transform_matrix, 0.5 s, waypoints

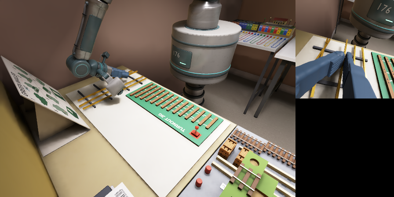R 439 -103 730, -86 -12 -49, -14 99 0, 3. Base. Camera 744 575 1126, -43 -67 -60, -83 56 -2
matrix: -0.488 -0.138 -0.862 0.439 -0.064 0.990 -0.122 -0.103 0.870 -0.004 -0.492 0.730; gripper: 0.003
base: 0.000 0.000 0.000

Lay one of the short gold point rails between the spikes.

matrix: -0.438 0.437 -0.785 0.415 0.208 0.899 0.385 0.024 0.875 0.005 -0.485 0.740; gripper: 0.000
